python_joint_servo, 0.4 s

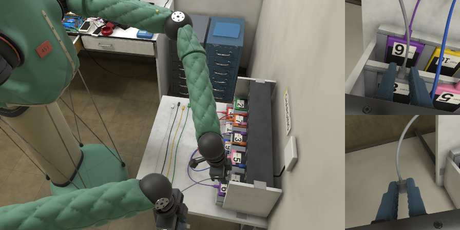R joints 108 69 -122 107 -100 59 -141, 776 -487 238, 31 1 -95, -3 100 0, 15. L joints 86 -2 -107 67 -106 67 -103, 889 -245 123, 31 1 -95, -3 100 0, 21. Torso joints 803. Base. Camera 842 -772 1080, -17 63 -76, 97 23 -3
right.servo_j([1.893, 1.202, -2.136, 1.870, -1.754, 1.026, -2.454])
right.gripper.move(0.015)
left.servo_j([1.494, -0.031, -1.873, 1.169, -1.857, 1.171, -1.789])
left.gripper.move(0.021)
torso.move(0.803)
base.move(0.000, 0.000, 0.000)

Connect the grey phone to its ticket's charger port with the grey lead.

right.servo_j([1.891, 1.201, -2.136, 1.868, -1.753, 1.025, -2.455])
right.gripper.move(0.000)
left.servo_j([1.509, -0.025, -1.865, 1.187, -1.846, 1.188, -1.786])
left.gripper.move(0.019)
